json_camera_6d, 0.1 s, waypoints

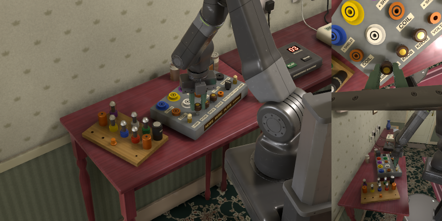R 105 -17 1820, 3 78 63, 98 -14 12, 24. Camera 2025, -3 -78 -63
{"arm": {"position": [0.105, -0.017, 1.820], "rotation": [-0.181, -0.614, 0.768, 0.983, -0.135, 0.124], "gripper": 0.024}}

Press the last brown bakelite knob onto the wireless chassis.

{"arm": {"position": [0.107, -0.015, 1.823], "rotation": [-0.181, -0.613, 0.769, 0.983, -0.133, 0.125], "gripper": 0.016}}
